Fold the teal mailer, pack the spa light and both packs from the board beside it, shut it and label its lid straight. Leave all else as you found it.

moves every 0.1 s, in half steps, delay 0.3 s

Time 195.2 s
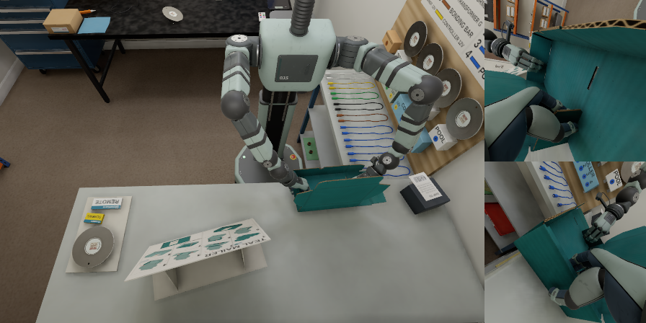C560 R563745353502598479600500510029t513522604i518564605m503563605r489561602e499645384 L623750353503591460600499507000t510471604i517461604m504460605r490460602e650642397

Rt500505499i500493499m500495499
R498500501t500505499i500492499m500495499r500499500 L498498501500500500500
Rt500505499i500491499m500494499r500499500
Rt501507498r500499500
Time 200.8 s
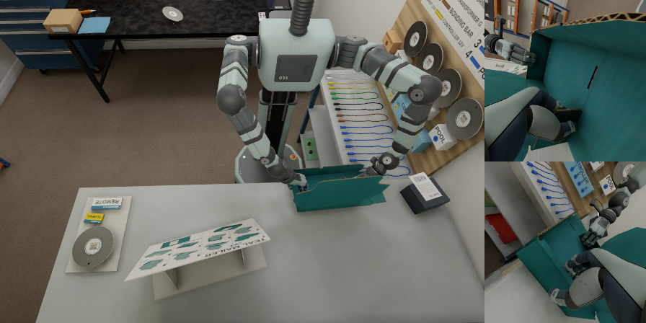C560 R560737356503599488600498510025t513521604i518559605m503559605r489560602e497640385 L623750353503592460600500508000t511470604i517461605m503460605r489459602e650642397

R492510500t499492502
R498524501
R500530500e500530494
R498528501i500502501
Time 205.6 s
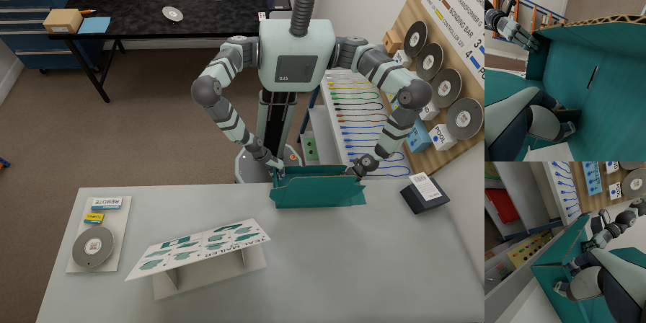C560 R540740370501593462600500503004t513532604i517549605m504549606r490549603e478636389 L602750353501592461600500500000t510470604i516460605m503459605r489458602e638641391

R498500501t500501500i500501500m500500501r500501500
Rt500499500m500501500
Ri500501500m500501500r500501500
Rt500499500m500501499r500501500
Ri500501500r500501500
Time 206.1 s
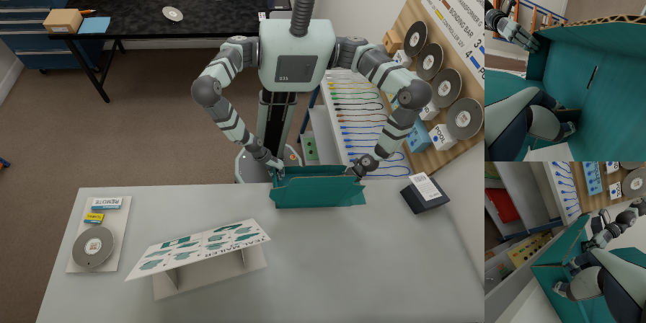C560 R540741370501593462600500503007t513531605i518550605m504550606r490550603e478636390 L602750353500592461600500500000t510470604i516460605m503459605r489458602e638641391

Rt500495500i500505500m500505500r500505500
Rt500491500i500509500m500507500r500507499
Rt500489500i500511500m500510500r500510499
Ri500507500
Ri500503500
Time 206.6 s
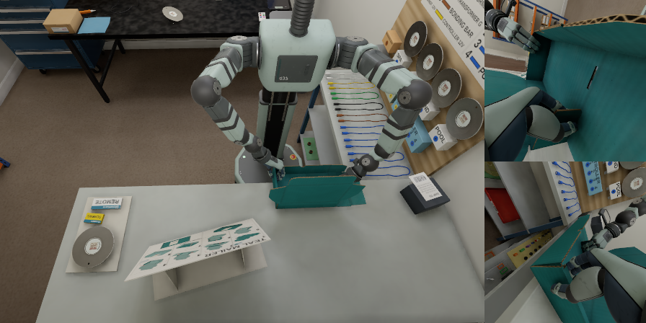C560 R540741370501593462600500503013t513528605i518553605m504553606r490553603e478636389 L602750353500592461600500500000t510470604i516460605m503459605r489458602e638641391

Rm499501499
hold
Rt500499500
hold
hold
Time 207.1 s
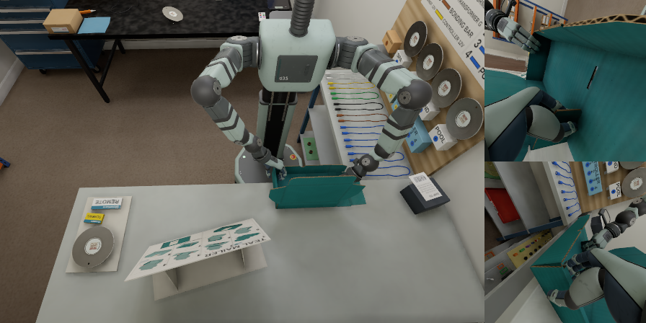C560 R540741370501593462600500503031t512518605i518562605m503561605r490562602e478636390 L602750353500592461600500500000t510470604i516460605m503459605r489458602e638641391

R501474502t500497499i500502500m500503500r500502500 Lr500501500
R501450502t500494499i500506500m500506500r500506500
R501444502t500491500i500509500m500509500r500509500e489456518
R507452496504500499500t500489500i500511500m500511500r500511500
R541468471516506499500t500489500i500510500m500510500r500510500
R580484446527510500500
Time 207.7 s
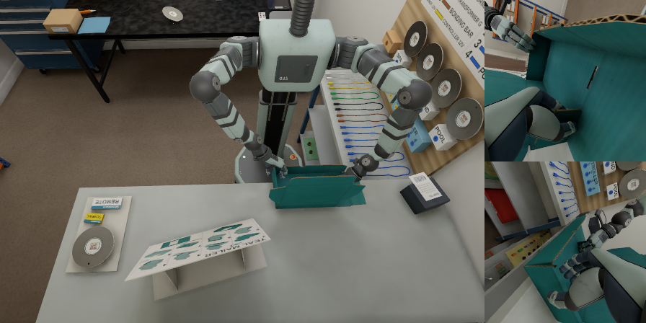C560 R540735370501593462600500503036t512515604i518564605m503564605r489564602e477631391 L602750353500592461600500500000t510470604i516460605m503459605r489458602e638641391

R590498445530512501500
R573512457525510501500
R539552476513506500500
R510590493504502499500
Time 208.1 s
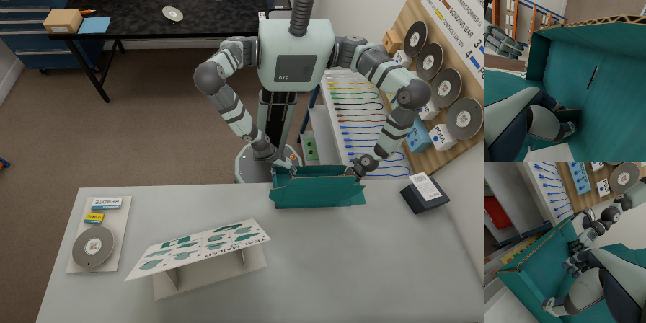C560 R549728364500596473600499499059t512504604i518576605m503575605r489576602e484626391 L602750353501592461600499500000t510470604i516460605m503459605r489458602e638641391

R497584503
R495558504
R499538502
R501532502
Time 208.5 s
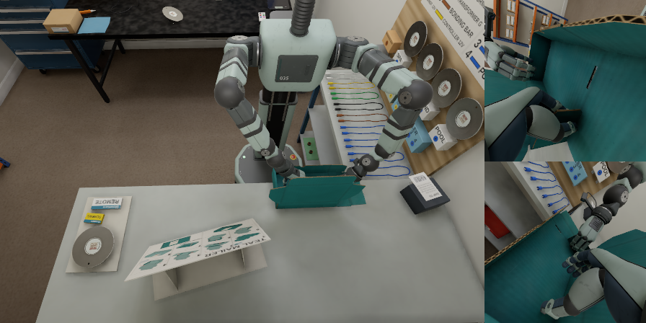C560 R559739358499599485600500494062t512502604i518576605m503576605r489577602e495637385 L602750353500592461600500500000t510470604i516460605m503459605r489458602e638641391

R501524502
R495522504
R494524502
hold
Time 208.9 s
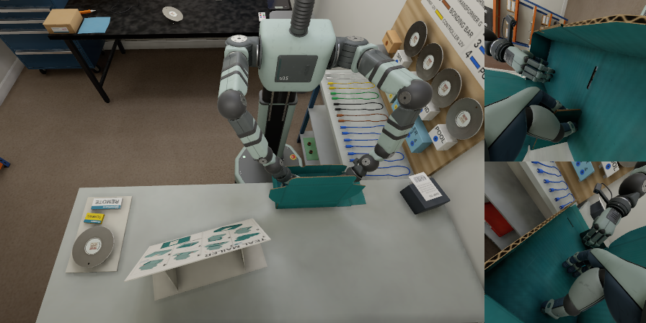C560 R559749358500599484600499494061t512502604i518575605m503576605r489577602e497645384 L602750353500592461600500500000t510470604i516460605m503459605r489458602e638641391

Ri501504500
Rt501501500
Rt501502501 Lt503487496i501508497m500504498
Ri501505500 Lt501495499i500502499m500502499r500501500
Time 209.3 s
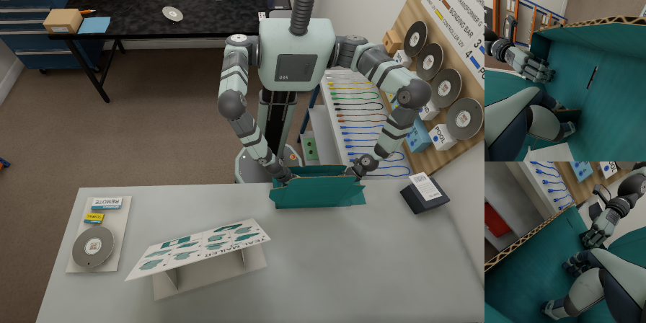C560 R560749358501599484600498494061t512501604i517574605m503576605r489577602e497646384 L602750353500592461600500500000t510470604i516460605m503459605r489458602e638641390

Ri501506500 Lt500501500i499500500m500499500r500499500
Rt502502501 Li499499500
Ri501507500 Li500498500m500499500r500498500
Lt501500500i500498500m500499500r500498500
Rt502502500 Lt501503500i499495500m500497500r500496500
Ri501508500 Lt502507500i499487501m500491500r500493500
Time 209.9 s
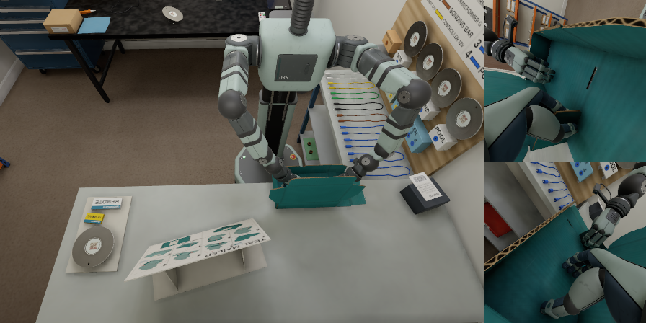C560 R560749358501599484600498494061t512502605i517574605m503576605r489577602e497646384 L602750354501592461600500500001t509472605i516459605m503458605r489457602e638641390

Lt503511499i500482500m500487500r500489500
Ri501508500 Lt504516500i500477500r500486500
Ri501509499 Lt505519499i501475500m500488500r501490500
Ri501509499 Lt504518499i502471499m500487500r500488500
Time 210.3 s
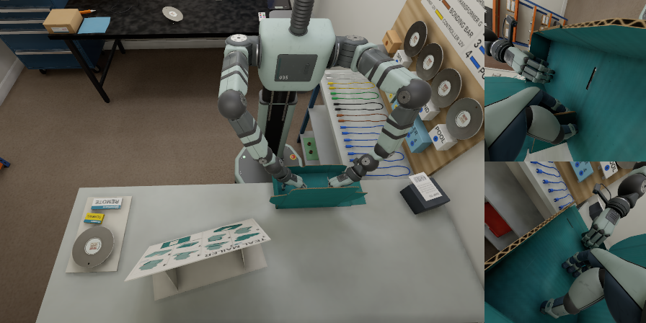C560 R559749358501599484600498494061t512502605i518574605m503576605r489577602e497646384 L602750354501592461600499500004t509473604i515458603m503455605r489453602e638641390

Lt503514499i503475499m500489500r500490500
Ri501509499 L499504498t502510499i504482499
Lt500504501i503496502
Lt499496501i501509503
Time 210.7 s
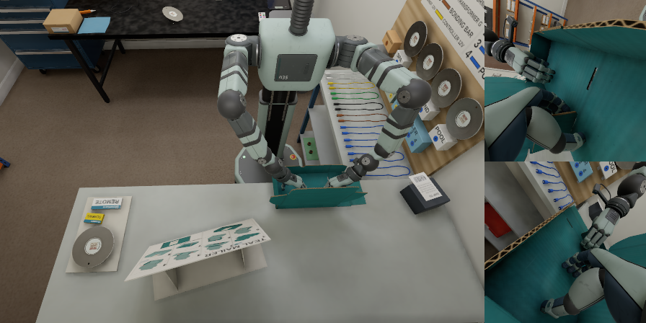C560 R559749358501599484600498494060t513503605i518575606m503576605r489577602e497646384 L602750354501592461600500500041t513491603i516434603m503440605r490439602e638641390

Lt498493501i500512503
Ri501510498
Lt499494500
Lt499495501i500507501
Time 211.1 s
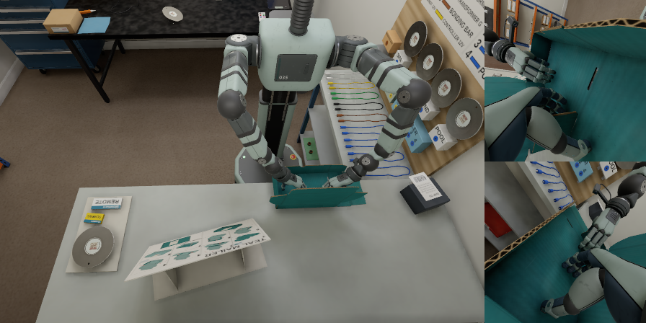C560 R559749358501599484600498494060t513503605i518575606m503576605r489577602e497646384 L602749354500592461600500500061t514500603i518420603m503433605r489432602e638641390

Ri500497500
Ri499494501
Ri499493502 Lt500499500i500506500
Rt503503501i499492502
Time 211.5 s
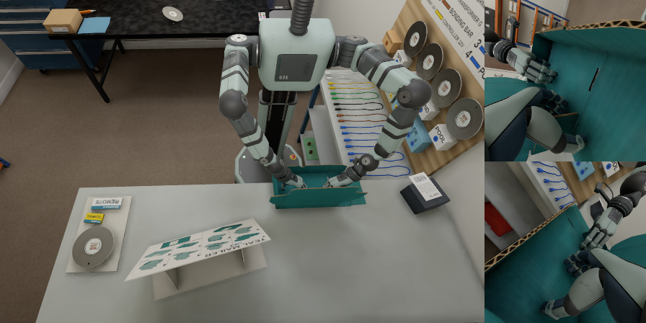C560 R560749358499599484600500494066t512501604i518584604m503576605r489577602e498646384 L602749354499592461600501500050t513491604i517424605m503433605r489432602e638641391

Rt503504501i499491502
Ri499490501 Li501507501
Rt502507501i500494501m500499500
Rt502514500i500491501m500496500
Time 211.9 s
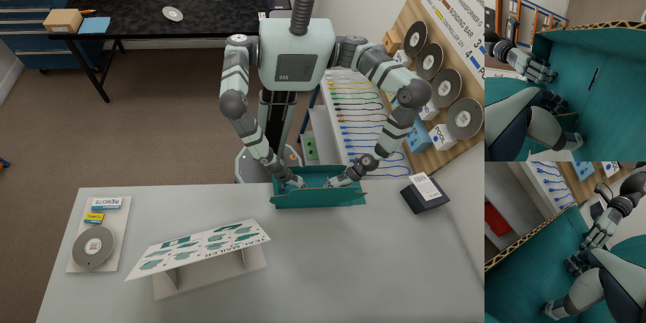C560 R560749358500599484600499495067t512500604i518583605m503576605r489577602e498646384 L602749354499592461600501500047t512489605i517425605m503433605r489432602e638641391

Rt502523499i500487501m500494500 L501506498i501505500
Rt502525499i500485501 L503504497
Rt502521499i500485501 L503502497
Rt502514500i500488501m500501500 L502500499i500505500
Rt502508500i500490501m500503500 L500492500t500496500i500503501m500501500
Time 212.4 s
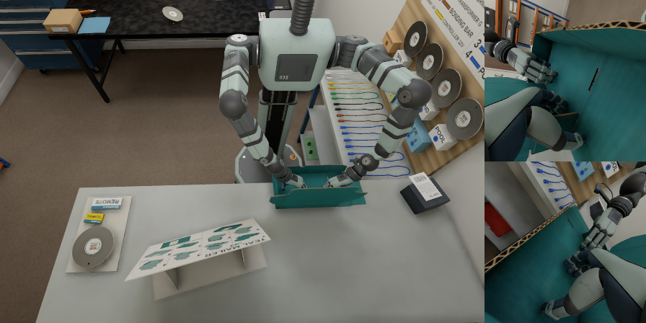C560 R560749358500599484600499494064t511501604i518583605m503573605r489577602e498646384 L602749354499592461600501500047t512489605i517425605m503433605r489432602e638641391

Rt502504500i500492501 L499462498t501486498i500507500m500504499
Rt502503501i500493501m500503501 L498430499t500501500i500502500m500499500
Rt502502500i500495500m500502500 L498410499t500504500
Rt502501500 L499408502501498502500e508424533
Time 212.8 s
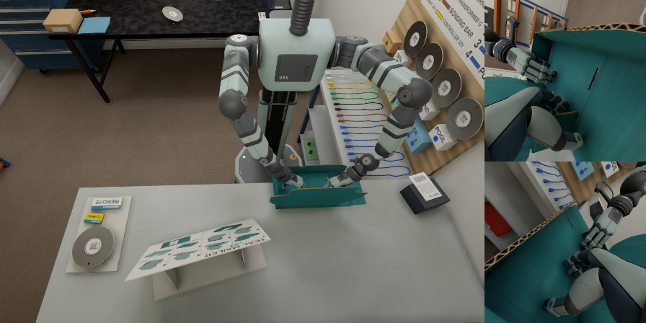C560 R560749358500599484600499494057t511506604i518580605m503571605r489577602e497646384 L602749354500592461600500500045t512489605i517429605m503433605r489432602e638640391

Ri500497501m500501500e494520500 L501436510502492508500e520450531
Rt502500501i500497501 L506472525506484513500e531482526
L513490548511468524500
L521494569515452535500
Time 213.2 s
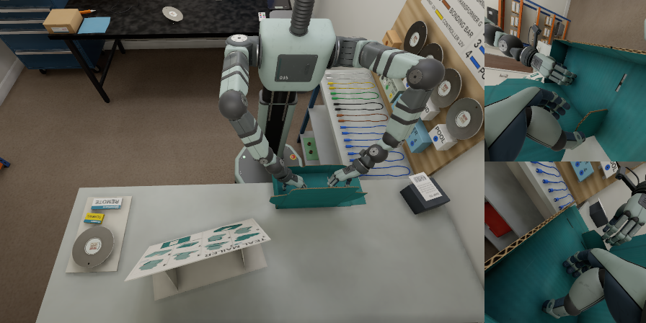C560 R560749358500599484600499494060t511504604i518578605m503575605r489577602e498646384 L602730354500592461600500501042t513488605i517432605m503432605r489432602e639624396

L528494584517442543500
Rm500501500 L528496590518438545500
Rt502500500i500498500 L521498581516444539500
L516502566514456531500
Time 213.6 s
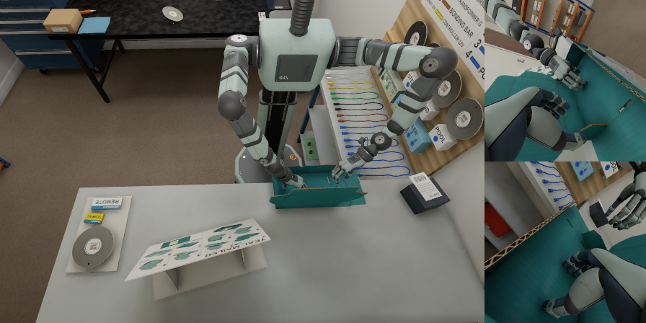C560 R560749358500599484600499494060t511504605i518578605m503576605r489577602e497646384 L605726364492594467595517525044t512489605i517432605m503432605r489432602e651623404

L510516539510474520500
Rt502500500 L505534515505488509500
L501564502
L499582496
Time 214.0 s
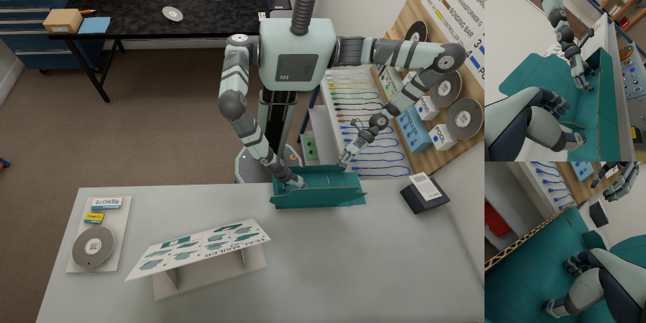C560 R560749358500599484600499494061t511503605i517578605m503576605r489577602e496646384 L610725380478593472571535561044t512489605i517432605m503432605r489432602e669631420

L499556496
L499518498
hold
hold
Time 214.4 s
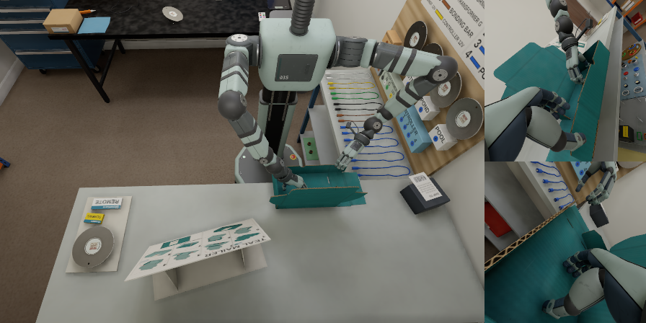C560 R560749358500599484600499494061t511504604i517578605m503576605r489577602e496646384 L611738384474593473563537568044t512489605i517432605m503432605r489432602e672646421

hold
hold
L495500497
hold
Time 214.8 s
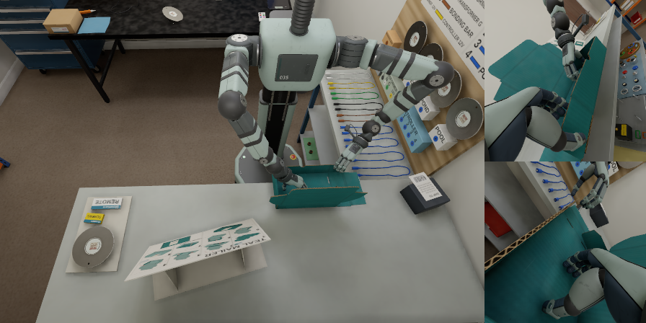C560 R560749358500599484600499494061t511504604i518578605m503576605r489577602e496646384 L611740383474593473563538568044t512489605i517432605m503432605r489432602e672648420

hold
hold
L495498483
L492496467
L492494452
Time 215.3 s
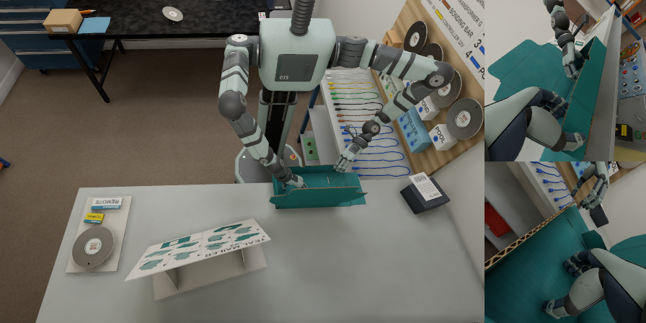C560 R560749358500599484600499494061t511504604i518578605m503576605r489577602e496646384 L611740383474593473563537568044t512489605i517432605m503432605r489432602e672648420

L492494446
L481494445
L470494451
L460496460
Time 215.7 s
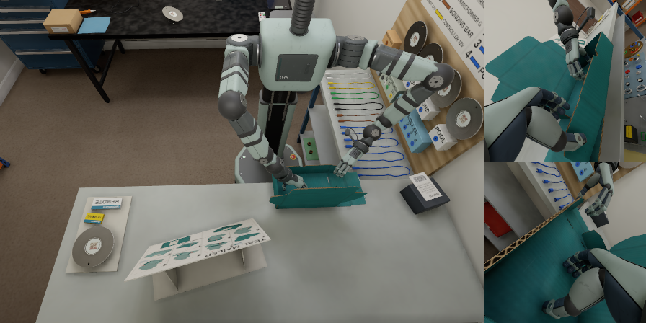C560 R560749358500599484600499494061t511504604i517578605m503576605r489577602e496646384 L609739375474593473564537568045t513490605i517432605m503432605r489432602e670647416

L451496471t499498500
L445496485
L443496497t499497500
L445498513
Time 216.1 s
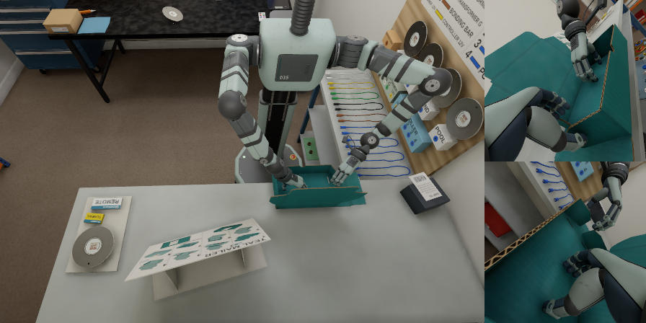C560 R560749358500599484600499494061t511503604i517578605m503576605r489577602e496646384 L603738366474593473563537568046t513491605i517432605m503432605r489432602e664646409

L448500522
L458502527t501498500
L471504528t502498500
L482502518
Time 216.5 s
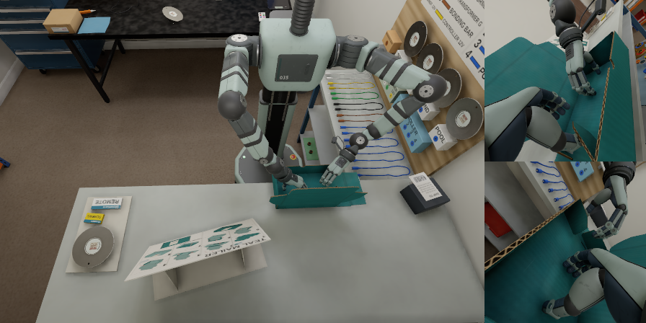C560 R560749358500599484600499494061t511504604i517578605m503576605r489577602e496646384 L591738367474593473563537568044t511489605i517432605m503432605r489432602e658647403

hold
Lt502500500
Lt502501500
L501502498
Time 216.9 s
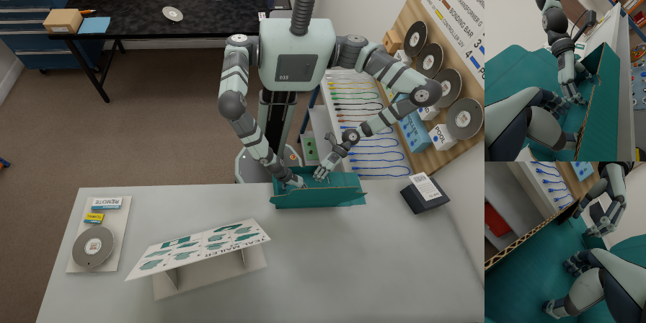C560 R560749358500599484600499494061t511504604i517578605m503576605r489577602e497646384 L586738371474593473563537568042t512487605i517432605m503432605r489432602e656650401

L514504483t502502500
L530506470
L547512469
L559512475t500501500
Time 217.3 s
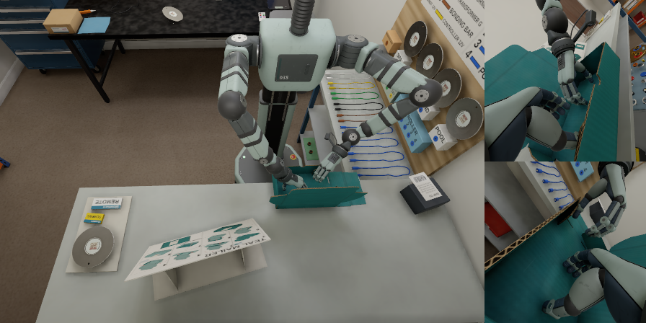C560 R560749358500599484600499494061t511504604i517578605m503576605r489577602e496646384 L586738371474593473564537568042t513487605i517432605m503432605r489432602e656650401

L576504489t499501500e536492537
L591494503497500503500
L609490529492500507500t499500500
L623492552488500510500t499500500
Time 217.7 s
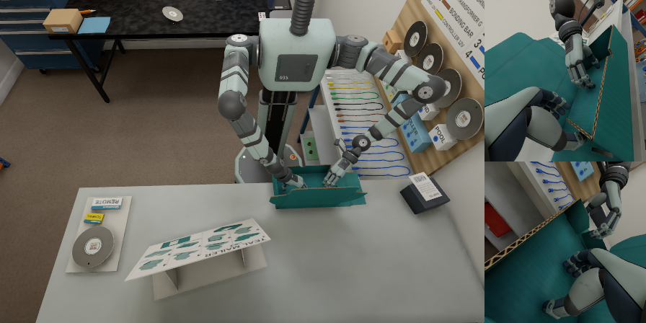C560 R560749358500599484600499494061t511504604i517578605m503576605r489577602e497646384 L596741365474593473564537568044t514489605i517432605m503432605r489432602e659648404

L615494561485498513500
L595498559486500515500
L555518537490500509500
L521540514
